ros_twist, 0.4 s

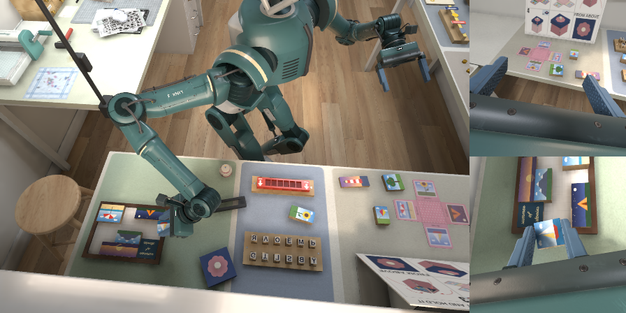R 63 -638 97, -52 -45 -72, -66 75 1, 38. L 446 131 254, 68 -65 -34, -73 -64 -22, 110. Base. Camera 389 -701 907, -31 40 -86, 81 58 -2

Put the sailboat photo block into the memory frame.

right_twist: {linear: {x: -0.190, y: -0.087, z: -0.037}, angular: {x: -0.01, y: 0.01, z: -0.38}}
right_gripper: {position: 0.031}
left_twist: {linear: {x: 0.000, y: 0.000, z: 0.000}, angular: {x: 0.00, y: 0.00, z: 0.00}}
left_gripper: {position: 0.110}
cmd_vel: {linear: {x: 0.000, y: 0.000}, angular: {z: 0.000}}
